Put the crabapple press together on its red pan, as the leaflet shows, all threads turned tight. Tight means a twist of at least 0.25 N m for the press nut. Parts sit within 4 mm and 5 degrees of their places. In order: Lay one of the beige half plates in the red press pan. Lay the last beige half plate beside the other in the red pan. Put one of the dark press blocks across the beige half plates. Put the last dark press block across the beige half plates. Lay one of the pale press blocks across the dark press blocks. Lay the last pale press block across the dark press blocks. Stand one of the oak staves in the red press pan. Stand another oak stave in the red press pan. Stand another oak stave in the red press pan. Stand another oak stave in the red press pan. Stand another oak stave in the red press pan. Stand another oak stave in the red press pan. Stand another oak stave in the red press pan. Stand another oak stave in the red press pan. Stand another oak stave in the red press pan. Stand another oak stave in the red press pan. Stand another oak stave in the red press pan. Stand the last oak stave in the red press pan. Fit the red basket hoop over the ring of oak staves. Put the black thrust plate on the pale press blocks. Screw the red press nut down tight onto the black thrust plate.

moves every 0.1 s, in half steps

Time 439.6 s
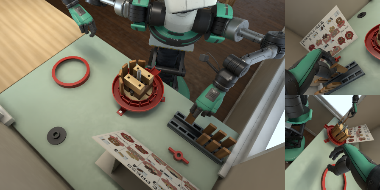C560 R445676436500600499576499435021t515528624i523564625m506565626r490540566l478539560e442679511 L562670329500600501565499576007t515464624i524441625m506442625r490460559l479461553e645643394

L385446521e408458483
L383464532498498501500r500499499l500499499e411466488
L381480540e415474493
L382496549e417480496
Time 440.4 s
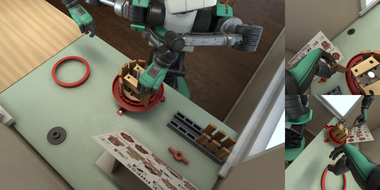C560 R445676436500600499576499435021t515528624i523564625m506565626r490540566l478539560e442679511 L511666348500600500564500577007t515464624i524441625m506442625r490459556l478458551e607632392

L406526557e423500513
L431520541e441502512
L458512524500500500500
L480504513
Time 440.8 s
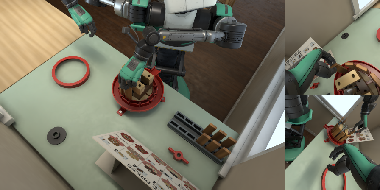C560 R444676436501600499576499435021t515528624i523564625m506565626r490540566l478539560e442679511 L495670357501600500564500577007t515464624i523441625m506442625r490457556l478458551e594633394

L492502505e493510497
hold
L500500500
hold
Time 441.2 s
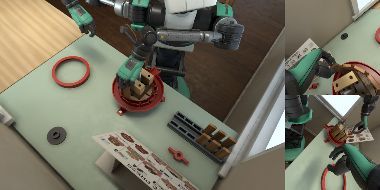C560 R445676436500600499576499435021t515528624i523564625m506565626r490540566l478539560e442679511 L494671358500600500564500577007t515464624i523441625m506442625r490457556l478458551e592634394

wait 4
L502500499
hold
hold
hold
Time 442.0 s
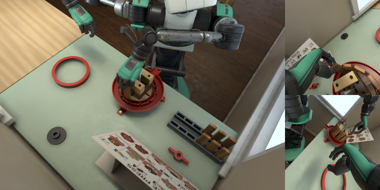C560 R445676436500600499576499435021t515528624i523564625m506565626r490540566l478539560e442679511 L494671358500600500564500577007t515464624i523441625m506442625r490457556l478458551e593634394

L502504499499504503500
L503510498499508506500
L503512498500508504500
L502512499t500486495
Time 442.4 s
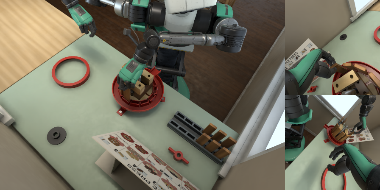C560 R445676436500600499576499435021t515528624i523564625m506565626r490540566l478539560e442679511 L495673357498600500567502574007t515464624i523441625m506442625r490457556l478458551e595635392

L501516502
L501518502
L500512500
hold
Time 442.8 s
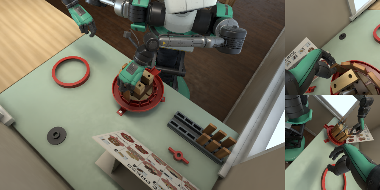C560 R445676436500600499576499435021t515528624i523564625m506565626r490540566l478539560e442679511 L495676357498600500567502574007t514463624i523441625m506442625r490457556l478458551e596637391

hold
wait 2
L500512500
L500524500t500490497i500506498m500506498
L500520500t500497499i500502499m500502499
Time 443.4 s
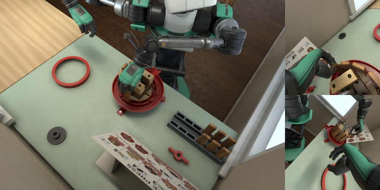C560 R445676436500600499576499435021t515528624i523564625m506565626r490540566l478539560e442679511 L494679357498600500567502574008t514464624i523441625m506442625r490457556l478458551e596638391

Lt500501500i500499500m500499500
Lt500501500i499498500
Lt500501500i500498500m500498500
Lt500502500i500497500m500498500
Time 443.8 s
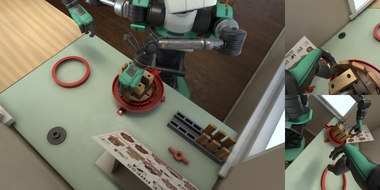C560 R445676436500600499576499435021t515528624i523564625m506565626r490540566l478539560e442679511 L494680357498600500567502574012t514466624i523439625m506440625r490457556l478458551e596638390

Lt500504500i500496500m500496500
Lt500504500i500498500r500501502l500501501
Li500499500m500497500r500502504l500501504
Lt501502500r500501503l500501503
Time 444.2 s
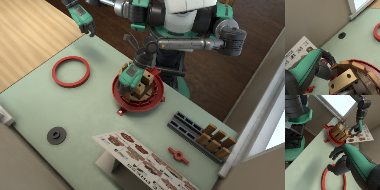C560 R445676436500600499576499435021t515528624i523564625m506565626r490540566l478539560e442679511 L494680357498600500567502574019t514470624i523436625m506436625r490459559l478459553e596638390

L501496502i501499500r500501506l501501505
L503478501l500500503
L510460496t500503500i500498500m500498500l500500503
L542460476i500498500r500500502e533486500
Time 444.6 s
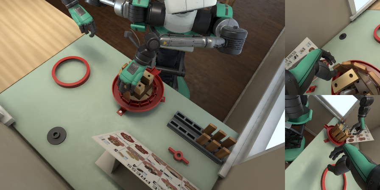C560 R445676436501600499576499435021t515528624i523564625m506565626r490540566l478539560e442679511 L496675356498600500567502574023t515472624i524434625m506434625r490459564l478460557e596637391

L581472453500498500500r500500502l500500501e568490492
L603482439l501500501e584502487
L608490436500498500500r500501502l501501502e585510488
L608498436l500501501e583516492
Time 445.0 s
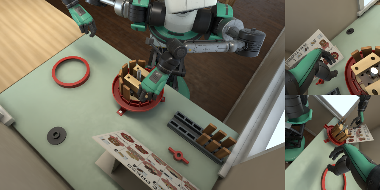C560 R445676436500600499576499435021t515528624i523564625m506565626r490540566l478539560e442679511 L518671343497600500566502575025t515473624i524433625m506433625r490460566l479461559e613637389

L608502436501498497500l500501501e576518497
L608508436501496497500e574522500
L608510436e568524502
L608516438499498498500e565526506
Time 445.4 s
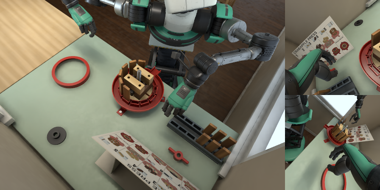C560 R445676436501600499576499435021t515528624i523564625m506565626r490540566l478539560e442679511 L542674330498600500565501576025t515473624i524433625m506433625r490460566l479461560e630641389

L607518437e556524507
L607516437502498499500
L607516437500496500500
L602518440
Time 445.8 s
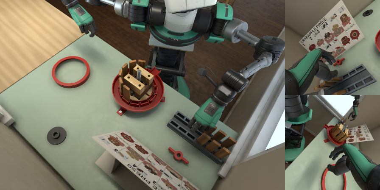C560 R445676436501600499576499435021t515528624i523564625m506565626r490540566l478539560e442679511 L566678316499600500563501577025t515473624i524433625m506433625r490460566l479461560e641647390

L593518445499498498500
L562520463e517510504
L530522481
L512514492
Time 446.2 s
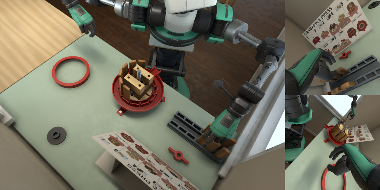C560 R445676436500600499576499435021t515528624i523564625m506565626r490540566l478539560e442679511 L578682309499600500563501578025t515473624i524433625m506433625r490460566l479461560e646651391

L503506498
hold
hold
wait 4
L499498503
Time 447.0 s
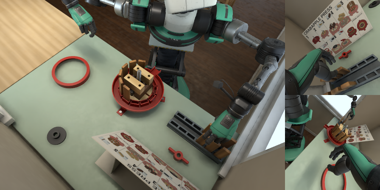C560 R445676436500600499576499435021t515528624i523564625m506565626r490540566l478539560e442679511 L578683309500600499563501578025t515473624i524433625m506433625r490460566l479461560e646651391

hold
hold
L500500500
L500504500
L503522505
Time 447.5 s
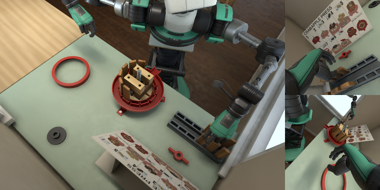C560 R445676436500600499576499435021t515528624i523564625m506565626r490540566l478539560e442679511 L578683309500600499563501578025t515473624i524433625m506433625r490460566l479461560e646652391

L507540507502502499500
L506542506
L501532502500500500500t500498500i500502500m500503500
L499516503t500496500i500504500m500505500
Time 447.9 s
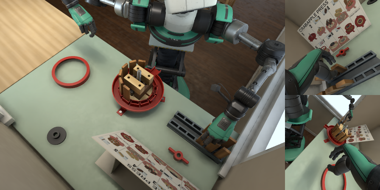C560 R445676436500600499576499435021t515528624i523564625m506565626r490540566l478539560e442679511 L578691310500600500563500577024t515473624i524434625m506434625r490460566l479461560e648655392

Lm500505500
L502500499t500496500i500504500m500505500
Lt500497500i500504500m500505500
L500500500t500497500i500504500m500505500
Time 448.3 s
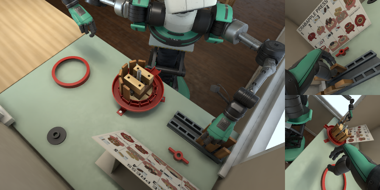C560 R445676436500600499576499435021t515528624i523564625m506565626r490540566l478539560e442679511 L579692310500600500563500577014t515468624i524439625m506441625r490460566l479461560e649655392

Lt500497500i500504500m500505500
Lt500499500i500504500m500501500
Lt500501500i500504500
hold
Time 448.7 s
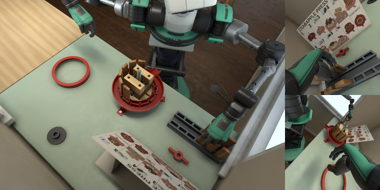C560 R445676436500600499576499435021t515528624i523564625m506565626r490540566l478539560e442679511 L579692310500600500563500577011t515468624i524443626m506443626r490460566l479461560e649655392

Lt501493498i499501499m500504498r500499499l500500499
Lt502485496i499503498m500507497r500500497l501500498
L500496500t502482495i499505498m499508497l501500497
L500480500i499507498r500500497
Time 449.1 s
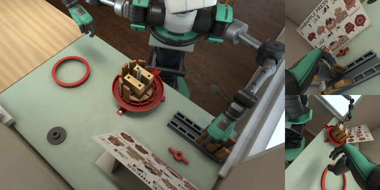C560 R445676436500600499576499435021t515528624i523564625m506565626r490540566l478539560e442679511 L579692310500600500563500577008t515466624i524443625m506444625r491460564l479461558e649655392

L499460506t501486495m499508496r500500497l501500497
L490440525i498508497m500509496r500500497e500472507
L479430549r500500497l500499498e504464514
L468442580t501485495m500508496r499500497l500500498e515468519
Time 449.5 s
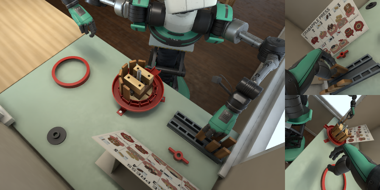C560 R445676436500600499576499435021t515528624i523564625m506565626r490540566l478539560e442679511 L576680315500600500563500577007t515466624i523444625m506444625r491460561l479461555e649650393

L460462604e526476526
L456472613r500499498l500499498
L455472612502500499500
L453472613
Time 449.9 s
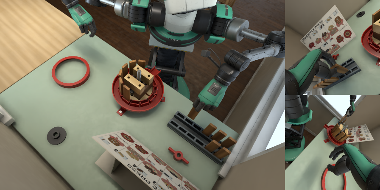C560 R445676436500600499576499435021t515528624i523564625m506565626r490540566l478539560e442679511 L567673338500600500563500577007t515466624i523444625m507444625r490460558l479460552e653645398

L453472613r499499499l500499499e500470514
L452474614e491464513
L449476613
L441480609502500499500i499506497r500499499l500499499
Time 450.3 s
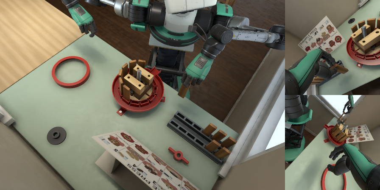C560 R445676436500600499576499435021t515528624i523564625m506565626r490540566l478539560e442679511 L556667363500600500563500577007t515466624i523444625m507445625r490459557l478459551e652638401

L434486601
L422498593e439454494
L410508581e424454492
L403518564e410462489
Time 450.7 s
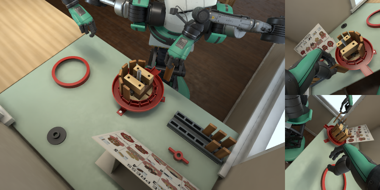C560 R445676436500600499576499435021t515528624i523564625m506565626r490540566l478539560e442679511 L539666383500600500563500578007t515466624i523443625m507444625r490458556l478458551e639629399

L406524546e409474487
L432518531e432482494
L462510522e461490499
L483504514e483496499
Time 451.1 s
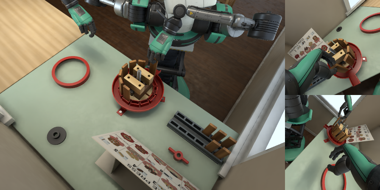C560 R444676436501600499576499435021t515528624i523564625m506565626r490540566l478539560e442679511 L523670391501600500563499578007t515466624i523443625m507444625r490458556l478458551e624624398

L492500505e493498500
hold
L500500500
hold
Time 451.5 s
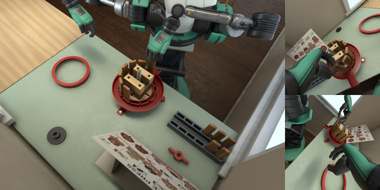C560 R445676436500600499576499435021t515528624i523564625m506565626r490540566l478539560e442679511 L522670392500600500563500578007t515466624i523443625m507444625r490458556l478458551e622624398

hold
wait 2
L492504495501506497500t500485495i499506498r500499499
L485510491500510496500
L487514491
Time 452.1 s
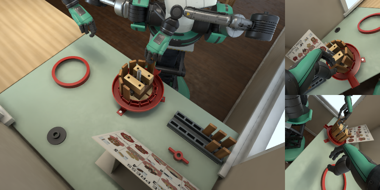C560 R445676436500600499576499435021t515528624i523564625m506565626r490540566l478539560e442679511 L521671391502600500566498575007t515466624i523443625m507444625r490457556l478458551e621625397

L495514496
L500516500
L501516502
L501510502
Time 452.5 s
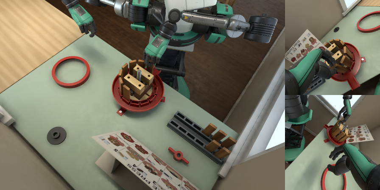C560 R445676436500600499576499435021t515528624i523564625m506565626r490540566l478539560e442679511 L520675390502600500567498575007t515466624i523443625m507444625r490457556l478458551e620626396

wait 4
L500500500
hold
L502500499i500505499m499509496
L502500499
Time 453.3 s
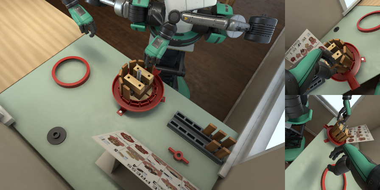C560 R445676436500600499576499435021t515528624i523564625m506565626r490540566l478539560e442679511 L520675390502600500566499575008t515466624i524443625m507444625r490457556l478458551e620626396

hold
L500500500
hold
L500502500
L500514500
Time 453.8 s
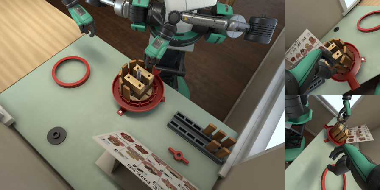C560 R445676436500600499576499435021t515528624i523564625m506565626r490540566l478539560e442679511 L520676390502600500566499575007t515466624i524443625m507444625r490457556l478458551e620626396

L501524502t500489497i499504499m499507497
L501518502t500496499i500501500m500502499
Lt500501500i500499500m500499500
Lt500501500
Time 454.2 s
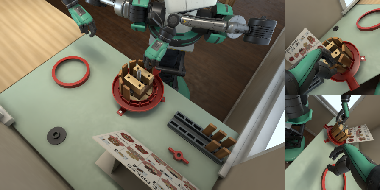C560 R445676436500600499576499435021t515528624i523564625m506565626r490540566l478539560e442679511 L520679390502600500566498575010t515468624i524442626m507443626r490457556l478458551e620628395

Lt500502500i500498500m500498500
Lt500502500i500497500m500498500
Lt500505500i500494500m500493500r500501502l500501501
Lt500503500m500493500
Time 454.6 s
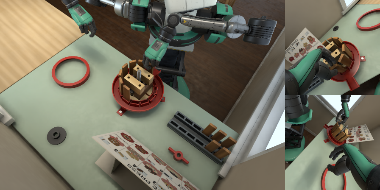C560 R445676436500600499576499435021t515528624i523564625m506565626r490540566l478539560e442679511 L520679390502600500566498575019t515471624i524438625m507438626r490458557l478459551e620628395

Lt500501500r500500505l501502505
Lr500501504l501501504
L500496500m499500500r500501507l501501506
L500478500i499499500
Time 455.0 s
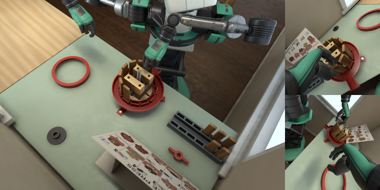C560 R445676436500600499576499435021t515528624i523564625m506565626r490540566l478539560e442679511 L520678390502600500566498575021t515472624i524436626m506435626r490459563l479460557e620627395

L506462494t500502500i499497500m500498500r500501503l500501503e506488510
L534472464r500500502e538502504
L564490433r500500501l500500501e569524496
L582502412e582538495
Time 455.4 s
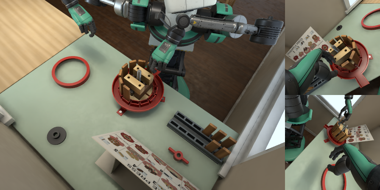C560 R445676436501600499576499435021t515528624i523564625m506565626r490540566l478539560e442679511 L529674380502600500567499575026t515473624i523433626m507433626r490460566l479461559e628629396

L586504407500498500500e581540501
L584506408e575538507
L582506410498498501500
L584506408
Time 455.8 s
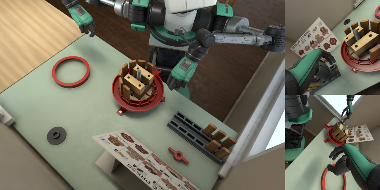C560 R445676436501600499576499435021t515528624i523564625m506565626r490540566l478539560e442679511 L548675360501600500566499576026t515473624i523433626m507433626r490459566l479461559e644638396

L586506407500498500500
L584506408501498502500e541530512
L584506408e535524513
L584506408498498501500
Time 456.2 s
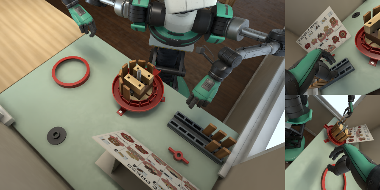C560 R445676436500600499576499435021t515528624i523564625m506565626r490540566l478539560e442679511 L567677340500600501565499576026t515473624i523433626m507433626r490459566l479461559e654645399

L582508410
L580508413500498500500
L573510420500498500500
L549516447
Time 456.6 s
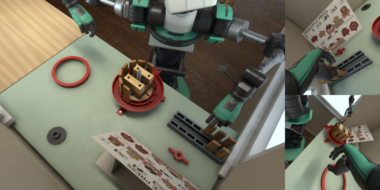C560 R445676436500600499576499435021t515528624i523564625m506565626r490540566l478539560e442679511 L582679324500600501564499577026t515473624i523433626m507433626r490459566l479461559e657650398

L524518475
L508514490
L502506496
hold
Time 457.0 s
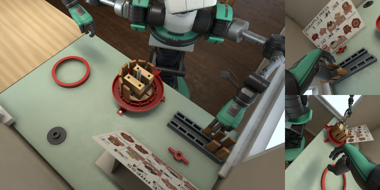C560 R445676436500600499576499435021t515528624i523564625m506565626r490540566l478539560e442679511 L586683320500600500564500577026t515473624i523433626m507433626r490459566l479461559e657652398

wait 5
L501498502
hold
hold
hold
L505522504e510502508
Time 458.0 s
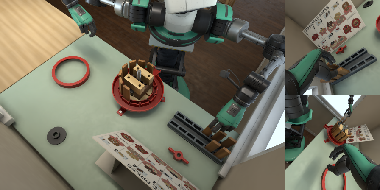C560 R445676436500600499576499435021t515528624i523564625m506565626r490540566l478539560e442679511 L586683320500600500564500577026t515473624i523433626m507433626r490459566l479461559e657652398

L512546507
L510548505499498503500
L504536502t500497500i500503500m500504500
L500518500500500500500t500495500i500505500m500506500
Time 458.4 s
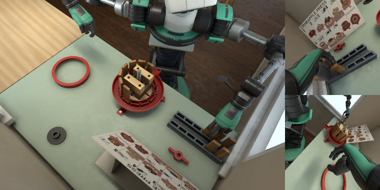C560 R445676436500600499576499435021t515528624i523564625m506565626r490540566l478539560e442679511 L587692321499600500563500578023t515472624i523434626m507435626r490459566l479461559e660655400

Lt500495500i500505500m500506500
Lt500496500i500506500m500506500
Lt500496500i500506500m500506500
Lt500496500i500506500m500506500
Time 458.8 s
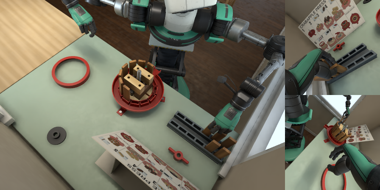C560 R445676436500600499576499435021t515528624i523564625m506565626r490540566l478539560e442679511 L587692321500600500563500578010t515467625i523442626m507442626r490459566l479461559e660655400

Lt500498500i500506500m500506499
Lt500496499i500502499m499503499
Lt501489496i499504498m499504497r500500498l500500498
Lt502483494i499505497m499506496r500500497l501500497
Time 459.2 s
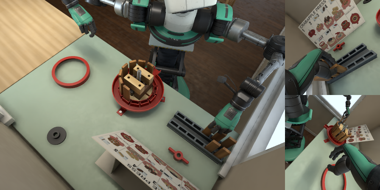C560 R445676436500600499576499435021t515528624i523564625m506565626r490540566l478539560e442679511 L587692321500600500563500578008t515466624i524443626m506444626r490459565l478461558e660655400

L500496500t502483494i499507497m500507496
L500480500i499508497m500508496r500500497l501499497
L495462503i498508497r500500497
L474444512500498500500r500500497l500500498
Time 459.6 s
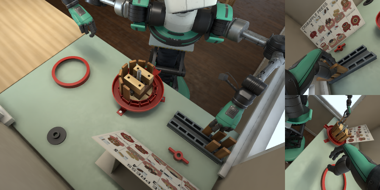C560 R445676436500600499576499435021t515528624i523564625m506565626r490540566l478539560e442679511 L586687321500600500563500578007t515466624i524443625m507444625r490460561l479460555e660654400

L448434523500494500500r500500497l500500498e472464489
L419442533500488500500e460456485
L398460541500482500500r500499497l500499498e449458480
L390468544500480500500e437454479
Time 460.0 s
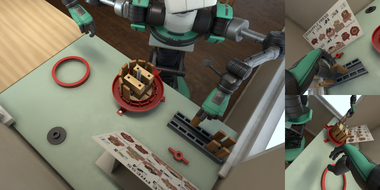C560 R445676436500600499576499435021t515528624i523564625m506565626r490540566l478539560e442679511 L568676329499600500555500584007t515466624i523443625m507444625r490459558l479459552e651646396

L390468544500478500500e429452481
L390470544500476500500r499499499l500499499e417454482
L389472545500476500500e409454487
L389478545500476500500e399458491
